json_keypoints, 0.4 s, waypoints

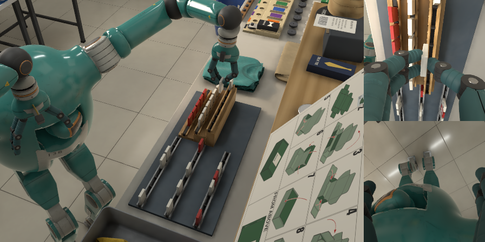R 256 -96 249, 0 -1 -100, -15 -99 1, 126, tips 0 -75 145, 12 74 147, -12 74 147. L 398 492 185, -2 -1 -100, 93 37 -2, 3, tips 0 10 145, 12 -10 147, -12 -10 146. Camera 992 -318 963, -50 51 -70, 72 70 0
{"right": {"points": [256.2, -95.2, 368.6, 266.8, -23.6, 248.2, 244.9, -168.1, 249.0], "thumb": [0.0, -75.3, 145.2], "index": [11.5, 74.0, 146.9], "middle": [-11.5, 74.2, 147.0]}, "left": {"points": [400.5, 494.0, 305.3, 408.4, 496.7, 185.0, 387.4, 488.3, 185.6], "thumb": [0.0, 10.0, 145.1], "index": [11.5, -9.5, 146.5], "middle": [-11.5, -9.8, 146.2]}}

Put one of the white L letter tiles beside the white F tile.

{"right": {"points": [256.1, -95.7, 368.1, 266.7, -24.1, 247.7, 244.8, -168.6, 248.6], "thumb": [0.0, -75.2, 145.2], "index": [11.5, 73.9, 146.9], "middle": [-11.5, 74.1, 147.0]}, "left": {"points": [395.4, 544.9, 304.4, 401.6, 547.8, 184.2, 383.0, 540.4, 184.7], "thumb": [0.0, -5.1, 137.9], "index": [11.5, 1.2, 142.1], "middle": [-11.5, 0.6, 141.8]}}
